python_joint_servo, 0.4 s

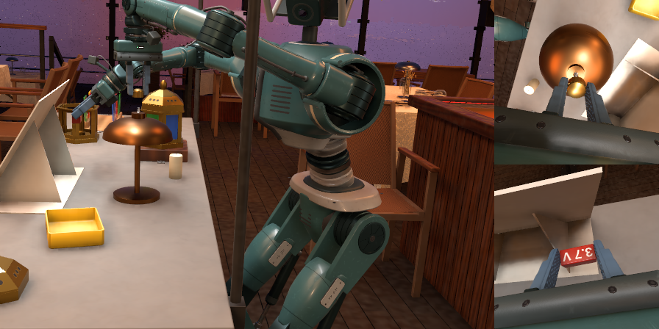R joints 119 82 -122 115 -128 55 60, 524 -427 176, 72 -17 -67, -23 -97 0, 51. L joints 113 -14 -88 57 -68 99 160, 423 -142 280, -1 1 -100, 100 -5 -2, 27. Torso joints 346. Base. Camera 816 1340 485, -42 -88 -24, -91 41 6
right.servo_j([2.074, 1.424, -2.135, 2.005, -2.238, 0.954, 1.049])
right.gripper.move(0.051)
left.servo_j([1.971, -0.246, -1.542, 0.995, -1.192, 1.732, 2.797])
left.gripper.move(0.027)
torso.move(0.346)
base.move(0.000, 0.000, 0.000)

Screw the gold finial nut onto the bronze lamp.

right.gripper.move(0.041)
left.servo_j([1.968, -0.240, -1.543, 1.007, -1.195, 1.723, 2.802])
left.gripper.move(0.000)
